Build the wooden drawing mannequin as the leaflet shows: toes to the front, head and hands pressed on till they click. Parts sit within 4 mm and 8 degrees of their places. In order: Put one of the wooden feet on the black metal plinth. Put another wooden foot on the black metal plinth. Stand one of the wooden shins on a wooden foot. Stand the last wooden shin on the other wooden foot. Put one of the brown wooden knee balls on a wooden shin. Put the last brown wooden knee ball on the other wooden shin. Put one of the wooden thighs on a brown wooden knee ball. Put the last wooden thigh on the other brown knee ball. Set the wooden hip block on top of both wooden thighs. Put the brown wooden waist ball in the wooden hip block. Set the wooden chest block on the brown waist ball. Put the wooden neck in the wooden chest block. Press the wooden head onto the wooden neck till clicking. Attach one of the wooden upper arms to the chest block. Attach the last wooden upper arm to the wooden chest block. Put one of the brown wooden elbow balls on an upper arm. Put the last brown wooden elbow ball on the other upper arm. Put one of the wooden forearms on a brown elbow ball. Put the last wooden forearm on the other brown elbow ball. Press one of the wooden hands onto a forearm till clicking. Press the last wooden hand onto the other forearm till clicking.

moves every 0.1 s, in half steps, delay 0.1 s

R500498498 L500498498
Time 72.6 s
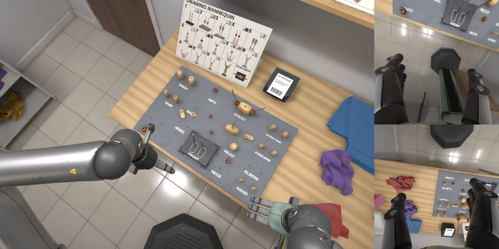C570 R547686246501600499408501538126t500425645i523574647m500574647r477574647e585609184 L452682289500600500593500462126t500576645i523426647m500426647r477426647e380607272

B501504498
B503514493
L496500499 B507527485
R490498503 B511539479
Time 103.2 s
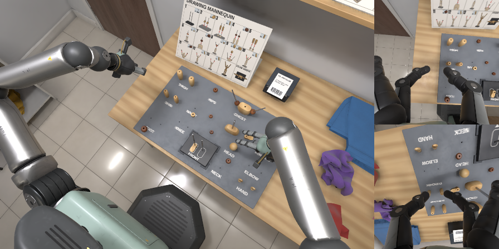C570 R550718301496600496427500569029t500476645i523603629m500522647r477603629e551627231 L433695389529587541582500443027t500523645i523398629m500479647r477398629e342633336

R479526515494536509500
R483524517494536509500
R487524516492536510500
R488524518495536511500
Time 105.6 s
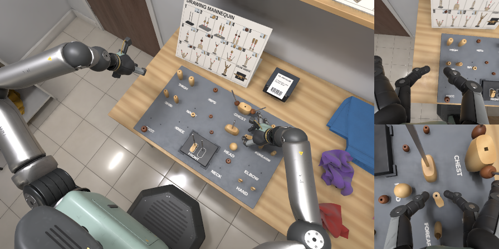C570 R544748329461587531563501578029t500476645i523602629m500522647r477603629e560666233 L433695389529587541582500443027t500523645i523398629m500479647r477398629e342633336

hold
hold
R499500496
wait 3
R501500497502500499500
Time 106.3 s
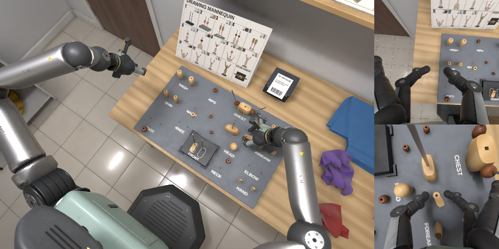C570 R544748329461587531563501578029t500476645i523602629m500522647r477603629e560666233 L433695389529587541582500443027t500523645i523398629m500479647r477398629e342633336

R501506494
R501508494
R501508494
R501510497
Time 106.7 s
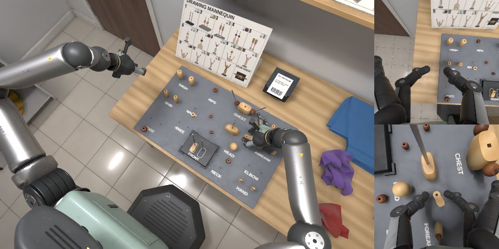C570 R544750328461587532563500578029t500476645i523602629m500522647r477603629e560667232 L433695389529587541582500443027t500523645i523398629m500479647r477398629e342633336

R501510497
R501508497
R499510496
R499510496
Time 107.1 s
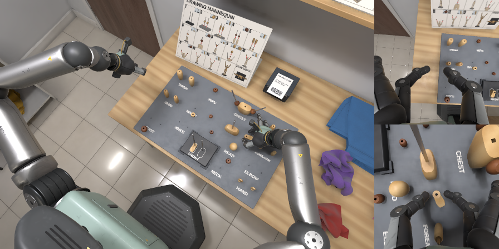C570 R544752328461587532563500578029t500476645i523602629m500522647r477603629e560668232 L433695389529587541582500443027t500523645i523398629m500479647r477398629e342633336

R501510497
R499510498
R499508498
hold
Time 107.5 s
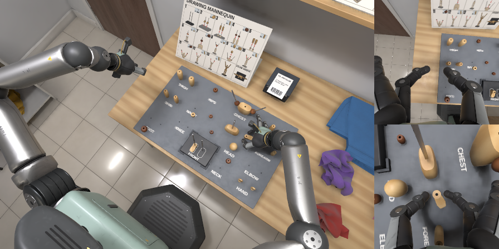C570 R544755328461587531563500578029t500476645i523602629m500522647r477603629e560670233 L433695389529587541582500443027t500523645i523398629m500479647r477398629e342633336

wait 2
Rt500502500m500497500
Rt500504500m500495500
Rm500495500
Rt500504500m500495500
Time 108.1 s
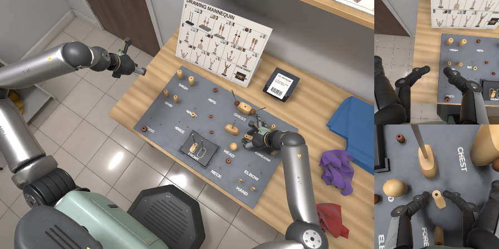C570 R544755328461587532563500578024t500478645i523602629m500520647r477603629e560670233 L433695389529587541582500443027t500523645i523398629m500479647r477398629e342633336

Rt500504500m500495500
Rt500504500m500495500
Rt500504501m500495500
Rt500501500m500497499
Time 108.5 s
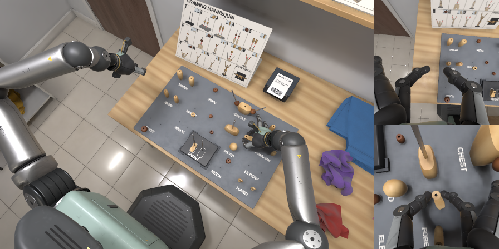C570 R544755328461587532563500578016t500481645i523602629m500515647r477603629e560670233 L433695389529587541582500443027t500523645i523398629m500479647r477398629e342633336

Rt500505498i500497503m500490496r500497503
Rt500510495i500494505m500483492r500494505
Rt500512495i500494505m500481491r500494505
Rt500513495i500494505m500481492r500494505
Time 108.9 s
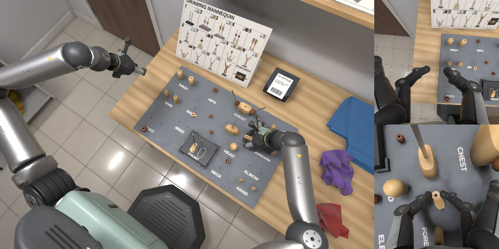C570 R544755328461587532563500578013t500483644i523598633m500513646r477598633e560670233 L433695389529587541582500443027t500523645i523398629m500479647r477398629e342633336

Ri500494505r500494505
Ri500493505r500493505
Ri500493505r500493505
Ri500493504r500493504
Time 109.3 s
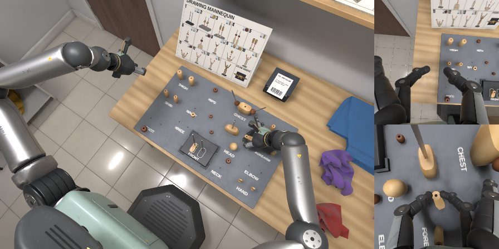C570 R544755328461587532563500578013t500483644i523591639m500513646r477591638e560670233 L433695389529587541582500443027t500523645i523398629m500479647r477398629e342633336

R499496498i500493504r500493504
R499486498
R498472494500496500500i500494503r500494503
R495460486500488500500r500495503
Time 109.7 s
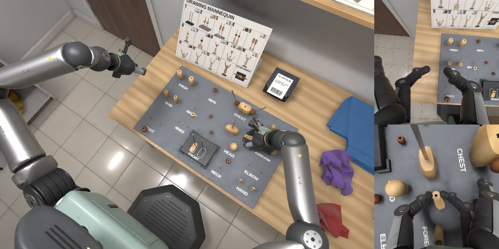C570 R544753328461587531563500578013t500483644i523585642m500513646r477585642e560669233 L433695389529587541582500443027t500523645i523398629m500479647r477398629e342633336

R491458477500478500500i500496502r500495502
R486468469500468500500i500496502r500496502
R485480464500464500500
R485484464500462500500
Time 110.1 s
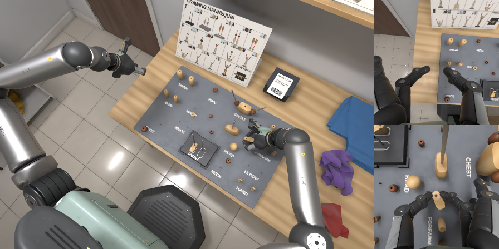C570 R542745321455587522544499590013t500483644i523579645m500513646r477579645e560663232 L433695389529587541582500443027t500523645i523398629m500479647r477398629e342633336

R485484464500462500500
R483484465500462500500
R483484465500462500500e489472522
R485484464500462500500e484470526
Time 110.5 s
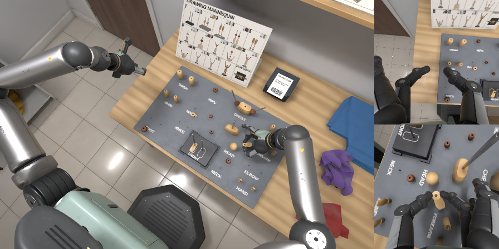C570 R539742314451587509516499599013t500483644i523578645m500513646r477579645e559658235 L433695389529587541582500443027t500523645i523398629m500479647r477398629e342633336

R485484464500462500500e484472526
R483486465500462500500e486470522
R484486463497464499500e484472523
R482484464499464498500
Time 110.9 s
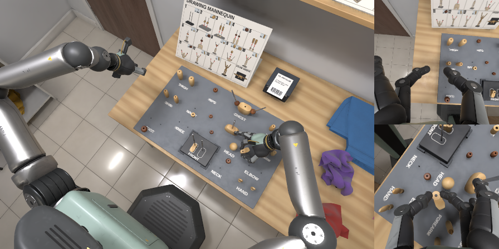C570 R535739306450587495488499599013t500483644i523578645m500513646r477579645e556651238 L433695389529587541582500443027t500523645i523398629m500479647r477398629e342633336

R482484464500462500500e480464524
R483484465500462500500e477458526
R483484465500462500500e477462523
R484486463500462500500
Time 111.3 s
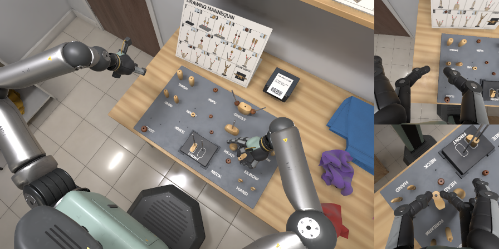C570 R532736298454587481461499592013t500483644i523578645m500513646r477579645e553643241 L433695389529587541582500443027t500523645i523398629m500479647r477398629e342633336

R484484463497462499500
R483484465499464498500
R482484464500464500500
R481484462500462500500
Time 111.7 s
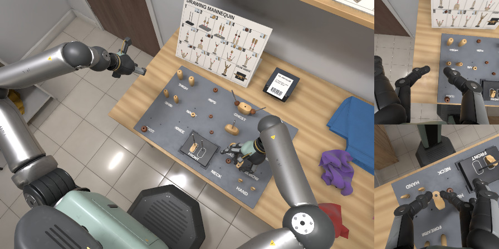C570 R529732291461587469437499577013t500483644i523578645m500513646r477579645e549637243 L433695389529587541582500443027t500523645i523398629m500479647r477398629e342633336

R484486463500462500500
R484486463500462500500
R482486464500462500500
R482484464499462498500
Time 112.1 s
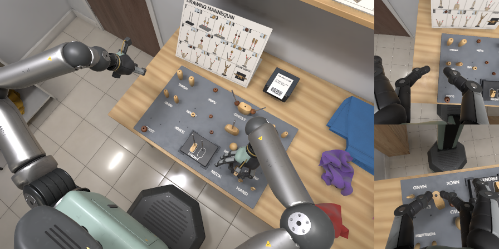C570 R526729283472587459417499556013t500483644i523578645m500513646r477579645e546631244 L433695389529587541582500443027t500523645i523398629m500479647r477398629e342633336

R483484465499464498500
R483484465500464500500e477470509
R483484468500464500500
R482484474500462500500
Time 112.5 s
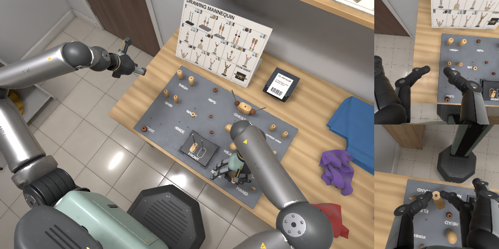C570 R522726275485587453405500531013t500483644i523578645m500513646r477579645e542624244 L433695389529587541582500443027t500523645i523398629m500479647r477398629e342633336

R482486481500462500500e463464516
R481484486500462500500e452458519
R480484489498464501500e456466518
R481484494500464500500
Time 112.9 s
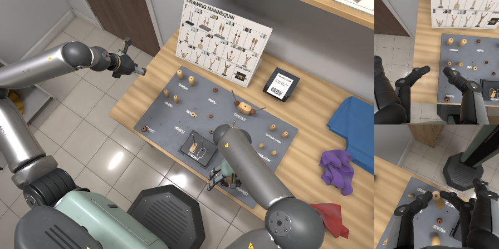C570 R519723273498586450400499502013t500483644i523578645m500513646r477579645e534616247 L433695389529587541582500443027t500523645i523398629m500479647r477398629e342633336

R482484498500464500500
R482484505500462500500
R481484511500462500500
R480482516500464500500
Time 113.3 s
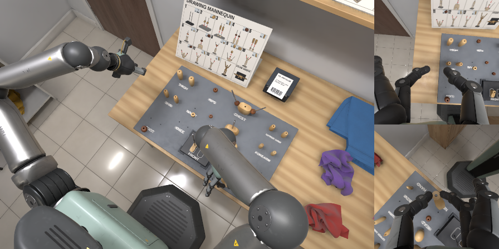C570 R515719274513586451403499474013t500483644i523578645m500513646r477579645e525611250 L433695389529587541582500443027t500523645i523398629m500479647r477398629e342633336

R478482518500464500500
R479484519500462500500
R482484520500462500500
R482484520502464499500
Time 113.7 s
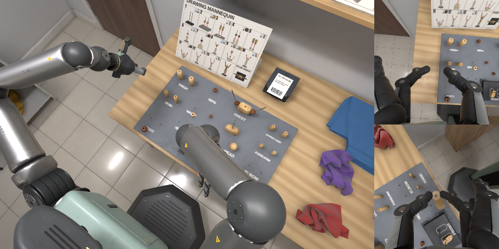C570 R511716279526586456415499448013t500483644i523578645m500513646r477579645e516607254 L433695389529587541582500443027t500523645i523398629m500479647r477398629e342633336

R480482521503464501500
R480482521501464502500e455480505
R480482521500462500500
R480484521500462500500
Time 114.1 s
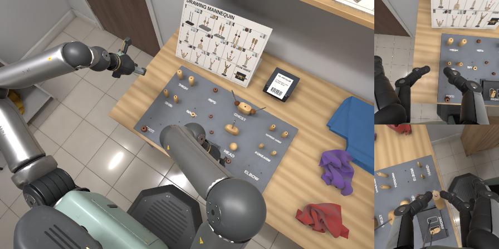C570 R507712284537586466432499426013t500483644i523578645m500513646r477579645e506603254 L433695389529587541582500443027t500523645i523398629m500479647r477398629e342633336

R480484521500464500500
R482484520502464499500
R482484520502462499500
R482482520501462502500
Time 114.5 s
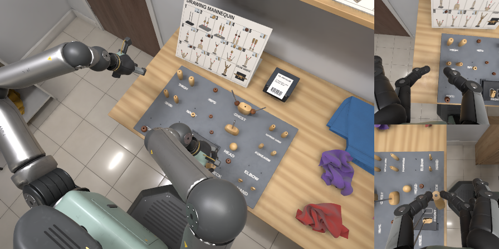C570 R503709289544586475452499412013t500483644i523578645m500513646r477579645e501600254 L433695389529587541582500443027t500523645i523398629m500479647r477398629e342633336

R484484516501468502500
R493490507502482499500
hold
hold
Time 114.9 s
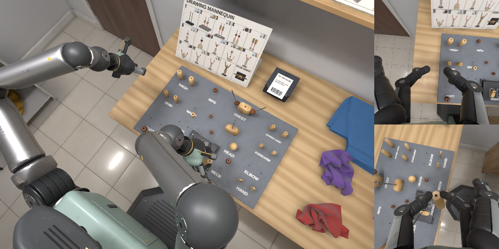C570 R500707293548586485470500405013t500483644i523578645m500513646r477579645e497598252 L433695389529587541582500443027t500523645i523398629m500479647r477398629e342633336

R501500497
hold
R497496499500496500500
R491490508500482500500
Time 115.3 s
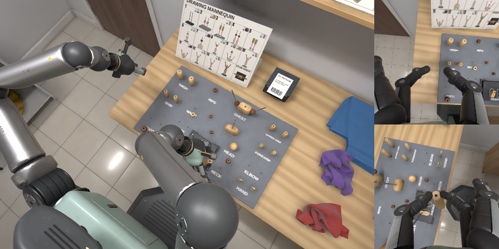C570 R500707293548586485471500404013t500483644i523578645m500513646r477579645e497597252 L433695389529587541582500443027t500523645i523398629m500479647r477398629e342633336

R485486517500468500500
R482482520500462500500e478484486
R482482520500462500500e481484484
R482482520501462502500e489486484
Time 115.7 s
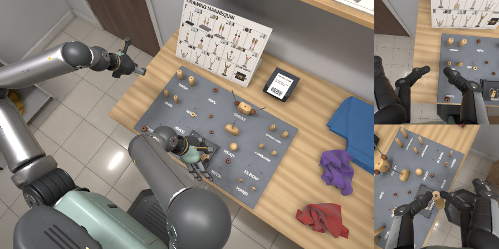C570 R497704298550586498497499400013t500483644i523578645m500513646r477579645e493594249 L433695389529587541582500443027t500523645i523398629m500479647r477398629e342633336

R482484520501462502500
R482482520502464499500
R482482520502462499500
R482482520500462500500
